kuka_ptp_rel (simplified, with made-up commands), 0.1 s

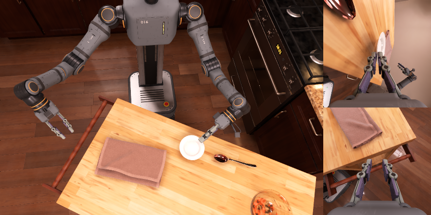R joints 56 42 68 60 -103 -42, 638 -423 1041, 49 39 -78, 62 -79 -1, 30. L joints 48 18 66 70 -82 32, 710 179 979, 46 -77 -44, 23 -38 90, 4. Torso joints 618. Camera 1002 -77 1948, -44 8 -90, 11 99 3

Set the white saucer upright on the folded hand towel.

L: PTP_REL {A1 0.12, A2 -2.52, A3 0.46, A4 -2.65, A5 0.61, A6 0.99}
L: GRIP(0.2)
